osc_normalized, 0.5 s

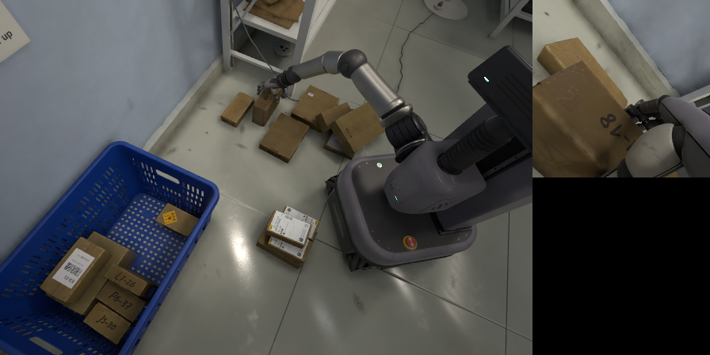R 397 -632 114, 0 1 -100, 81 -59 0, 81, tips 12 -11 103, 18 90 104, 3 90 105, -10 90 102. Base. Camera 656 264 1104, -16 -43 -89, -98 17 10

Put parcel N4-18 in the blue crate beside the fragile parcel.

[0.000, 0.000, 0.000, 0.000, 0.000, 0.000, -0.74, 0.001, 0.025, -0.002, 0.000, -0.042, 0.002, 0.000, -0.037, -0.003, 0.001, -0.051, 0.000, 0.000, 0.000, 0.000]
